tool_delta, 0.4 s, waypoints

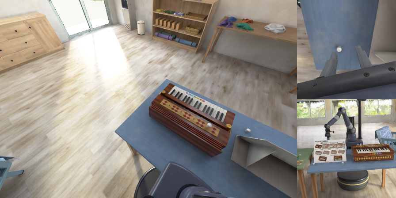R 633 571 -116, 0 100 0, 34 0 94, 44. Base. Camera 775, 0 78 63, 100 0 0

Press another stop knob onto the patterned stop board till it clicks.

R443461579500499525500 B500500500
